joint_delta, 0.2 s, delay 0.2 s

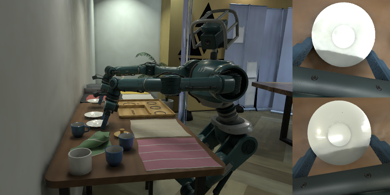R joints 92 37 -92 61 -96 71 -156, 663 -300 847, 34 0 -94, 1 -100 0, 106. L joints 91 15 -97 64 -102 72 -127, 637 80 818, 34 1 -94, 1 -100 -1, 108. Torso joints 264. Base. Camera 617 1186 1185, -17 -96 -21, -98 17 2

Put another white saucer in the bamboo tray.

R502504500508499502504490 L502502501503501503501487
